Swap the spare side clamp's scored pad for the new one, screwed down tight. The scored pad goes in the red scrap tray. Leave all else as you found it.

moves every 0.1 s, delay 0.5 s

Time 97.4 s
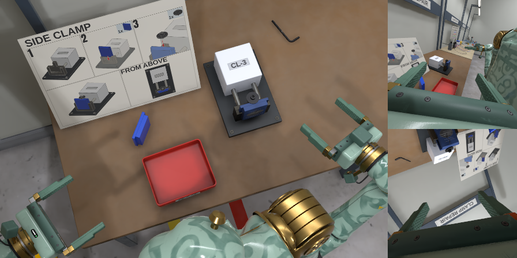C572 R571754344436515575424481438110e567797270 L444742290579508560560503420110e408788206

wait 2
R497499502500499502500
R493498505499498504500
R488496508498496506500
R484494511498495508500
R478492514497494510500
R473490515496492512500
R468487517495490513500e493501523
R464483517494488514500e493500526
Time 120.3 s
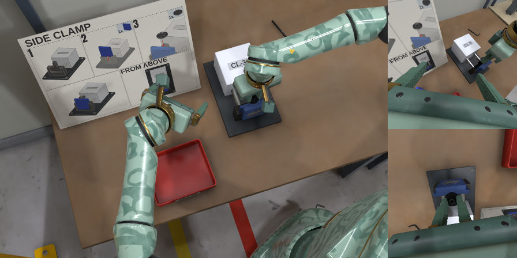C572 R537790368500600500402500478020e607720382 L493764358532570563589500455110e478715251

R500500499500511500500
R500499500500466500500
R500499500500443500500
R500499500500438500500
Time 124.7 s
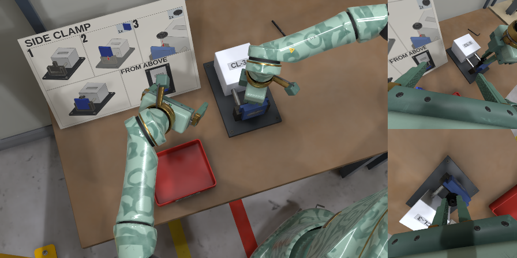C572 R537790368500600500456500410020e606716381 L493764358532570563589500455110e478715251

R501500499500561500500
R501499499500561500500
R500499500500561500500
R500500500500552500480
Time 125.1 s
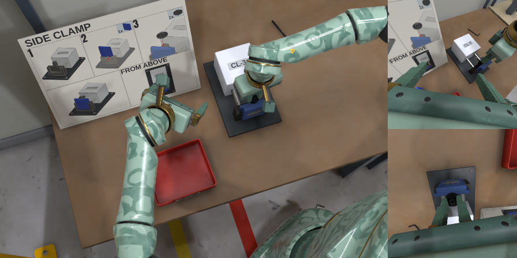C572 R537790368500600500402500479020e607719382 L493764358532570563589500455110e478715251

R501500500500511500500
R501500499500466500500
R500499500500443500500
R500499500501439500500
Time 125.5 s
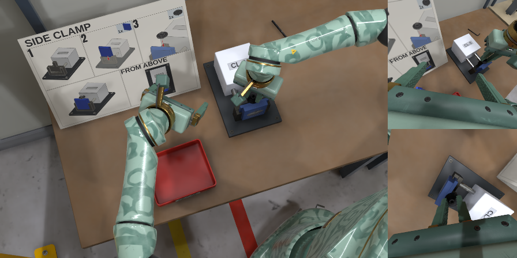C572 R537789368500600500423500564020e608723382 L493764358532570563589500455110e478715251

R500499500501438500500
R500499500500438500500
R500499500500439500500
R500499500500439500500
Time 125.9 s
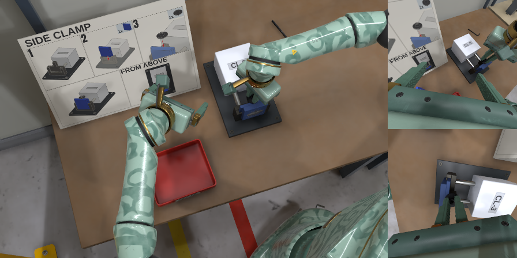C572 R537790368500600499421500561012e608722382 L493764358532570563589500455110e478715251

R500499500501439500500
R500499500500439501500
R500499500500439500500
R500499500500439500500
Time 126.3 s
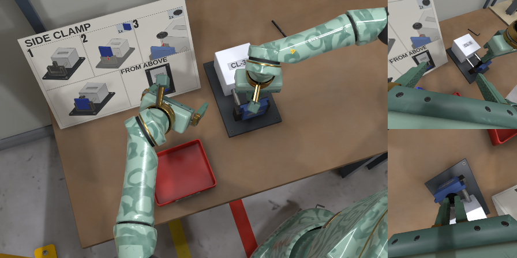C572 R538790368500600499403500476012e607718381 L493764358532570563589500455110e478715251

R500499500500439500500
R499499500500439500500
R499499500500439500500
R499499500500439501500
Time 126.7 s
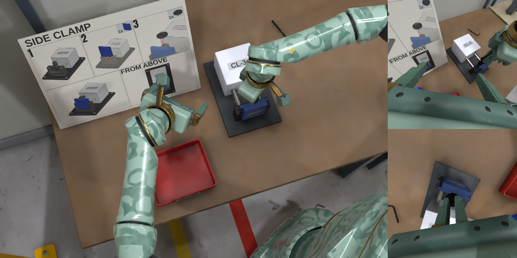C572 R538790368500600500458500409012e606715381 L493764358532570563589500455110e478715251

R500499500500439500500
R500499500500439500500
R500499500500439500500
R500499500500439500500
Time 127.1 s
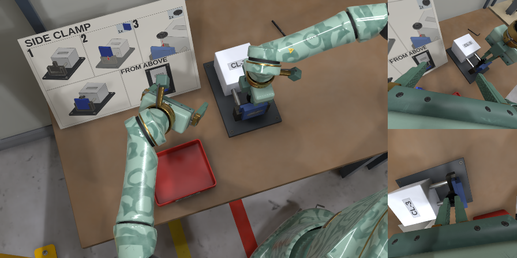C572 R538790368501600500545500411012e605712380 L493764358532570563589500455110e478715251

R500499500500439500500
R500499500500443500500
R500499500500464500500
R500499500500486500500
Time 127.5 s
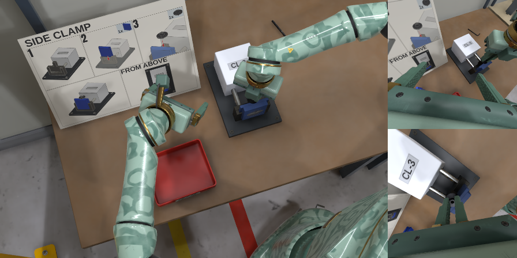C572 R538790368500600500598500481012e605710380 L493764358532570563589500455110e478715251

hold
hold
R500499500500525500510
R500499500500550500508
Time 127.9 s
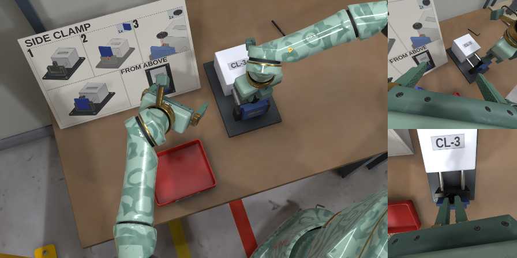C572 R538789368500600500580500560011e604709379 L493764358532570563589500455110e478715251

R500499499500561500500
R501500499500561500500
R501500499500561500500
R501499500500560500500
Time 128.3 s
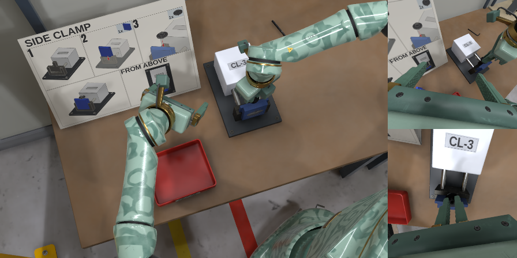C572 R538789368500600500579500561011e604709379 L493764358532570563589500455110e478715251

R500499500500560500500
R500500499500561500500
R501500499501561500500
R501499499501562500500
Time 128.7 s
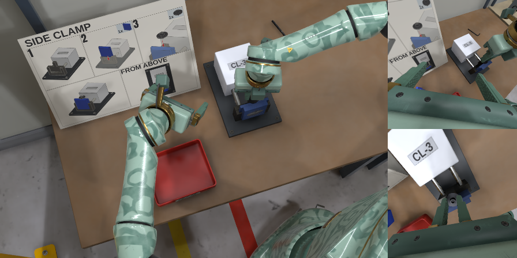C572 R537789368500600500597500477019e605711380 L493764358532570563589500455110e478715251

R500500500500561501500
R500500500500561501500
R501500500500560500500
R501499499500561500500
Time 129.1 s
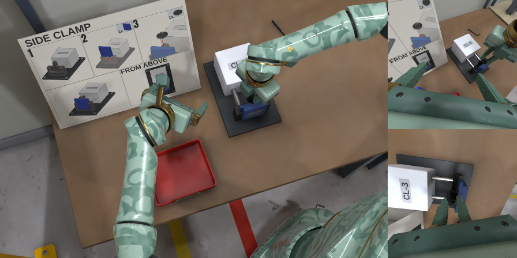C572 R537789368500600500543499410019e605713380 L493764358532570563589500455110e478715251

R501500500500561500500
R500499500500561500500
R500500499500561499500
R500500499500560500500
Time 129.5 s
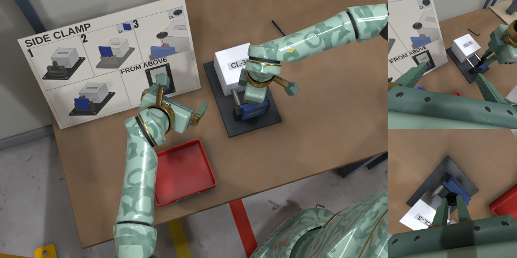C572 R537789368500600500456500410019e606716381 L493764358532570563589500455110e478715251

R500499499501561500500
R501499500500561500500
R500499500500560500500
R501500500500553500480
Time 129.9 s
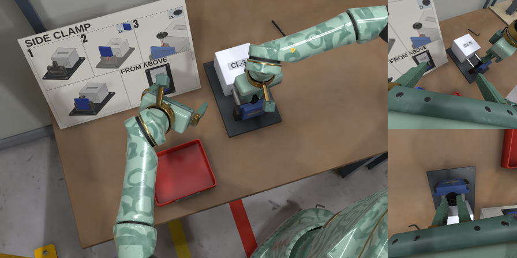C572 R537789368500600500402500479019e607719381 L493764358532570563589500455110e478715251

R501500499500511500500
R501500499500466500500
R500500500500444500500
R500500500500439500500
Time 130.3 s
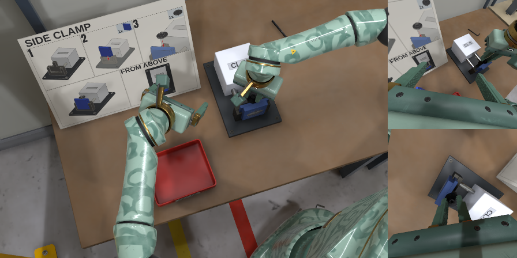C572 R537789368500600500423500563019e608723382 L493764358532570563589500455110e478715251

R500500500500439500500
R500500500500439500500
R500500500501439500500
R500500500501439500500
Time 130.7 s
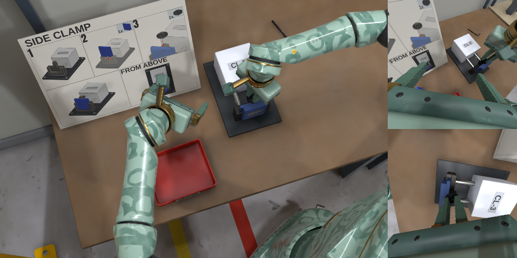C572 R538789368500600500421500561012e608722382 L493764358532570563589500455110e478715251

R500500500500439500500
R500500500500439500500
R500500500500439500500
R500500500500439500500
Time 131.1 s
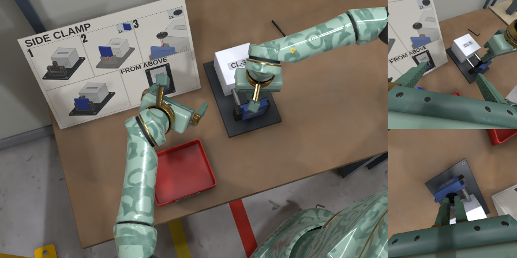C572 R538789368500600499403500476012e607718381 L493764358532570563589500455110e478715251

R500500500500439500500
R500500500500439500500
R500500500500440500500
R500500500500439500500
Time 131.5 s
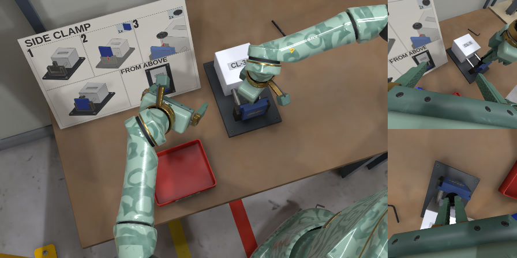C572 R538789368500600500459500409012e606715381 L493764358532570563589500455110e478715251

R500500500500439500500
R500500500500439500500
R500500500500439500500
R500500500500440500500
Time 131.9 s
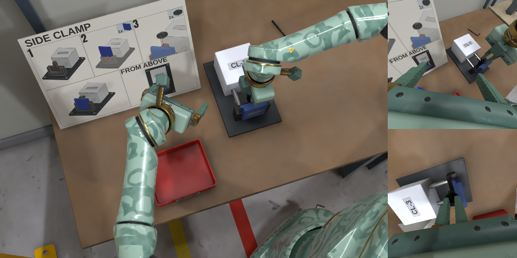C572 R538789368500600500546500411012e605712380 L493764358532570563589500455110e478715251

R500500500500439500500
R500500500500443500500
R500500500500464499500
R500500500500487500500
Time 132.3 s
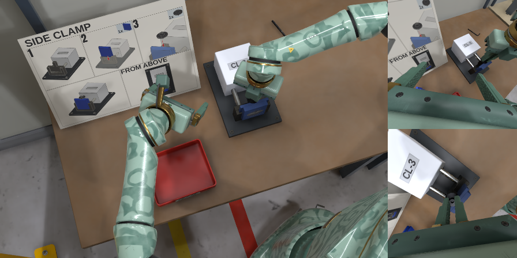C572 R538789368500600500598500481012e605710380 L493764358532570563589500455110e478715251

hold
hold
R500500500500525500510
R500500500500550500508
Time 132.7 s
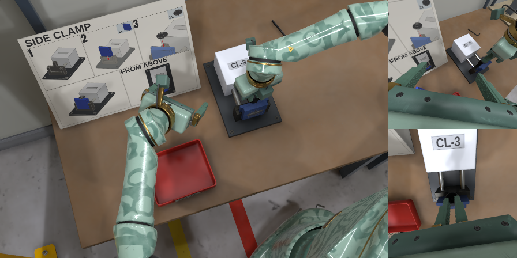C572 R538789368500600500580500560012e604708379 L493764358532570563589500455110e478715251

R500500500500560500500
R500499500500561500500
R501499499500561500500
R501500499500561500500
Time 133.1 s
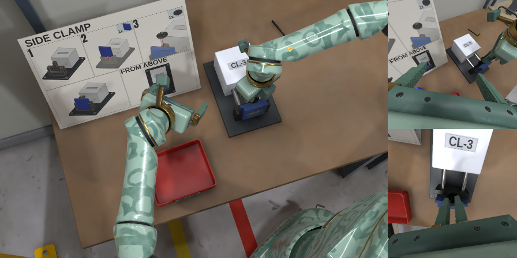C572 R538789368500600500580500561011e604709379 L493764358532570563589500455110e478715251

R500500500501561500500
R500500500501561500500
R500499499500561500500
R501499499500561501500
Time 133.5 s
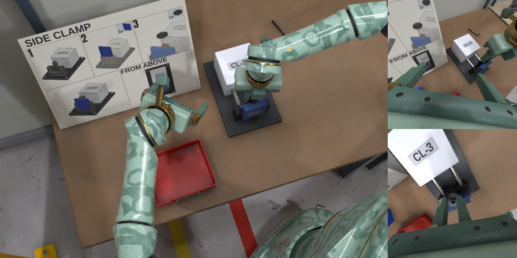C572 R537789368500600500597500477019e605710380 L493764358532570563589500455110e478715251

R501500500501560500500
R501500499500561500500
R500500499500561500500
R500499500500560500500
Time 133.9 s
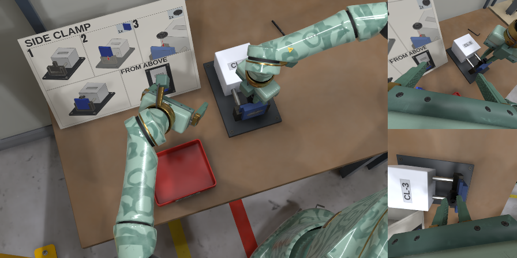C572 R537789368500600500543500410019e605713380 L493764358532570563589500455110e478715251

R500499500501561500500
R501500500501561500500
R501500500500561500500
R500500499500561500500
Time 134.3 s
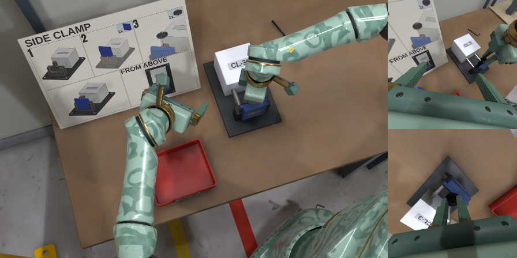C572 R538789368500600500456500410019e606715381 L493764358532570563589500455110e478715251

R500500499500560500500
R500500499500560500500
R501499500501561500500
R501499500501553500480
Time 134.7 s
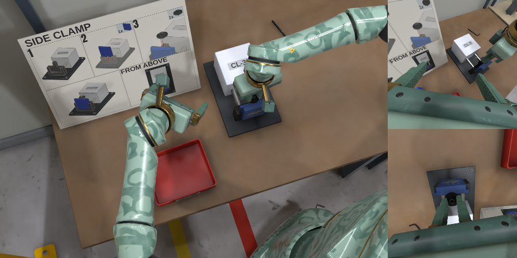C572 R538789368500600500402500479019e607719381 L493764358532570563589500455110e478715251

R501500500500511500500
R500500500500465500500
R500500500500443500500
R500499500500439500500
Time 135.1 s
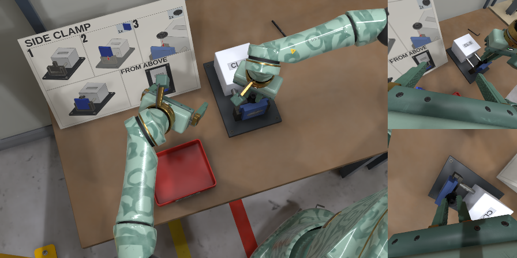C572 R537789368500600500423500563019e607722382 L493764358532570563589500455110e478715251

R500499500500439500500
R500499500500439500500
R500499500500439500500
R500499500500439500500
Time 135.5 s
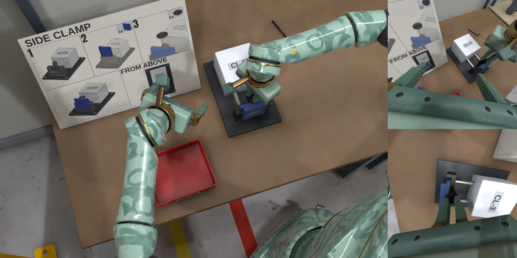C572 R538789368500600500421500561012e607721382 L493764358532570563589500455110e478715251

R500499500500440500500
R500499500500439500500
R500499500500439500500
R500499500500439501500
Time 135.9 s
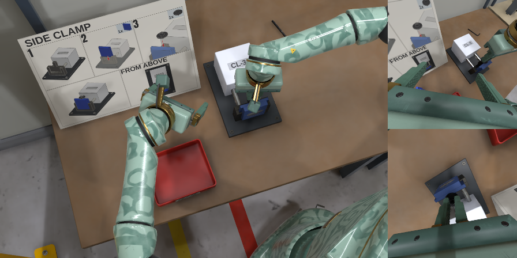C572 R538789368500600500403500475012e607717381 L493764358532570563589500455110e478715251

R500499500500440501500
R500499500500439500500
R500499500500438500500
R500499500500439500500
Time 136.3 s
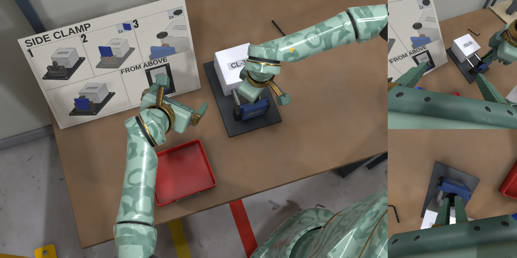C572 R538789368501600500459500409012e606714381 L493764358532570563589500455110e478715251

R500499500500439500500
R500499500500439500500
R500499500500439500500
R500499500500439500500
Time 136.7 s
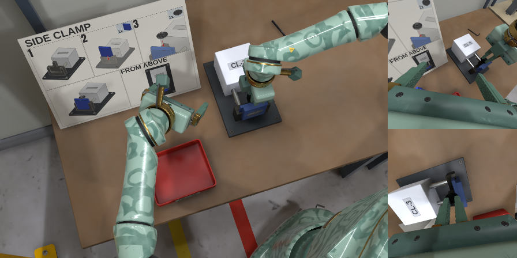C572 R538789368500600500545500411012e605712380 L493764358532570563589500455110e478715251

R500499500500439500500
R500499500500444500500
R500499500500464500500
R500499500500486500500
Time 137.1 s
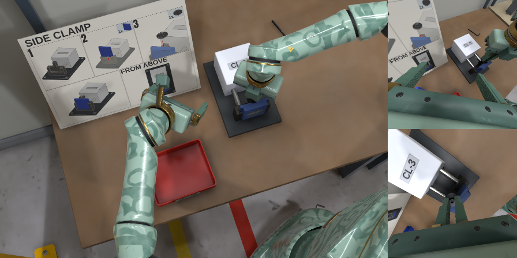C572 R538789368500600500598500481012e605710379 L493764358532570563589500455110e478715251

hold
hold
R500499500500525500510
R500499500500550500508
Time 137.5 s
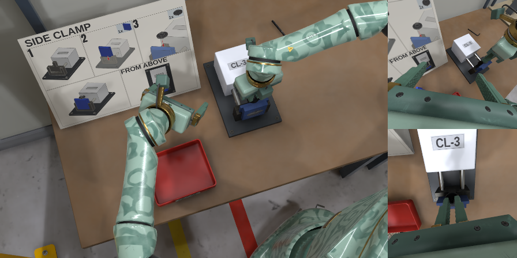C572 R538789368500600500580500559012e604708379 L493764358532570563589500455110e478715251

R500499500501560500500
R501500499501561500500
R501500499500561500500
R501500500500561501500
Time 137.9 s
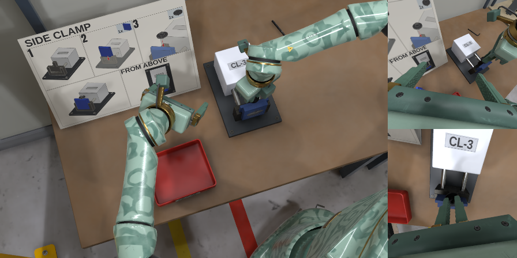C572 R538789368500600500580500561012e604709379 L493764358532570563589500455110e478715251

R500500500500561501500
R500500499500561500500
R500500499500561500500
R500499499500561500500
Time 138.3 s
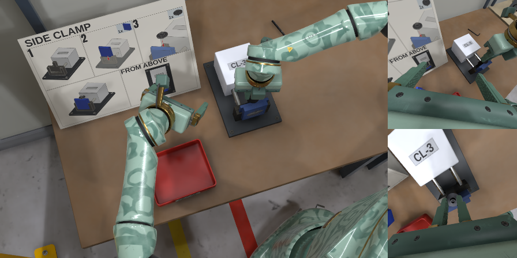C572 R537789368500600500597500477020e605710380 L493764358532570563589500455110e478715251

R501499500500561500500
R501499500501561500500
R501500500501560500500
R500500499500560500500
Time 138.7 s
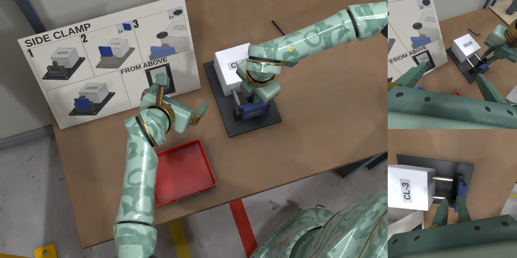C572 R537789368500600500543500410020e605712380 L493764358532570563589500455110e478715251

R500500500500561500500
R500500500500562500500
R501499500501561500500
R501499499500561500500
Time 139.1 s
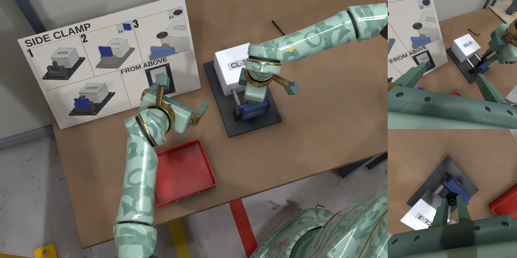C572 R537789368500600500456500410020e606715381 L493764358532570563589500455110e478715251

R500500499500560500500
R500500500500552500480
R500500499500511500500
R501499499500466500500
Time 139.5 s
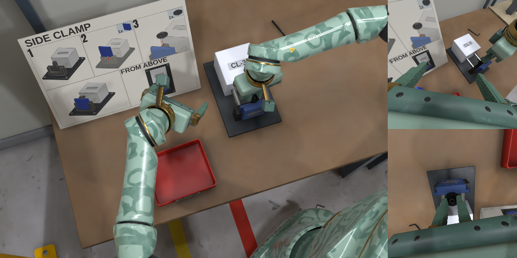C572 R537789368500600500402500479020e607718381 L493764358532570563589500455110e478715251

R500499500500443500500
R500499500500439500500
R500499500500438500500
R500499500500439501500
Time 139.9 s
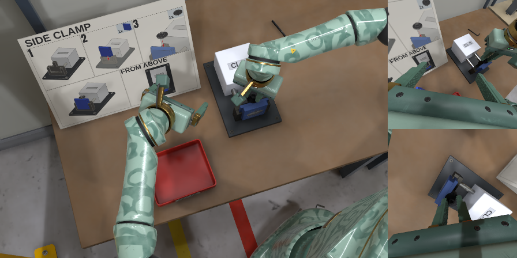C572 R538789368500600500415500553012e607721382 L493764358532570563589500455110e478715251

R500499500500439501500
R500499500500439500500
R500499500500439500500
R500499500500439501500
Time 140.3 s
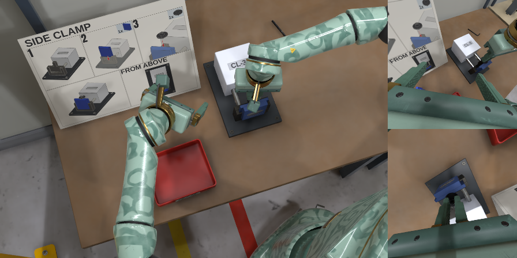C572 R538789368500600499403500476012e606717381 L493764358532570563589500455110e478715251

R500499500500440500500
R500499500500440500500
R500499500500439500500
R500499500500439500500
